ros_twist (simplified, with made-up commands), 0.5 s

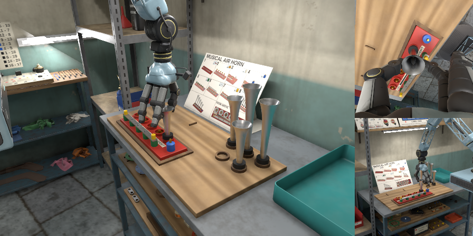R 623 151 165, -1 0 -100, -92 -40 1, 37, tips 0 -34 175, 30 103 174, 0 26 178, -30 94 176. Base. Camera 210 -593 523, 48 77 -42, 84 -54 -4

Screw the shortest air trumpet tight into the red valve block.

twist: {linear: {x: 0.001, y: -0.001, z: 0.000}, angular: {x: -0.01, y: 0.00, z: 0.08}}
gripper: {position: 0.041}
thumb: {thumb_x: 0.000, thumb_y: -0.020, thumb_z: 0.003}
index: {index_x: 0.000, index_y: -0.007, index_z: 0.004}
middle: {middle_x: 0.000, middle_y: 0.031, middle_z: 0.008}
ring: {ring_x: 0.000, ring_y: 0.004, ring_z: -0.002}
cmd_vel: {linear: {x: 0.000, y: 0.000}, angular: {z: 0.000}}
